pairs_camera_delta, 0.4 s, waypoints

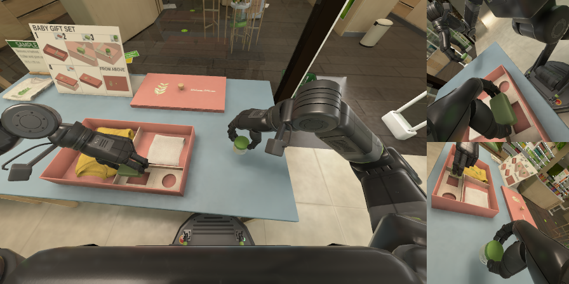R 89 -3 446, 0 53 85, -78 -53 33, 40, tips 16 19 124, 24 73 125, 6 74 126, -10 43 56, -22 41 51. L -259 80 442, 0 54 84, -100 -6 4, 65, tips 15 -5 125, 24 -85 126, 6 -86 125, -10 -43 56, -22 -42 51. Base. Head 0 52. Camera 515, 0 -54 -84

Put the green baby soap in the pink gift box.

R: position x=-19 y=+6 z=-4 rotation rx=-0.1 ry=-0.4 rz=-0.7 grip=-14 thumb thumb_x=+0 thumb_y=+15 thumb_z=-3 index index_x=-1 index_y=-7 index_z=-1 middle middle_x=+0 middle_y=-7 middle_z=-2 ring ring_x=+0 ring_y=+0 ring_z=+0 little little_x=+0 little_y=+0 little_z=+0 | L: position x=-8 y=+18 z=+13 rotation rx=+0.0 ry=+0.4 rz=+0.6 grip=-15 thumb thumb_x=+1 thumb_y=-16 thumb_z=+0 index index_x=-1 index_y=+8 index_z=+0 middle middle_x=+0 middle_y=+7 middle_z=-1 ring ring_x=+0 ring_y=+0 ring_z=+0 little little_x=+1 little_y=+1 little_z=+0 | base forward=+0 left=+0 turn_left=+0.0
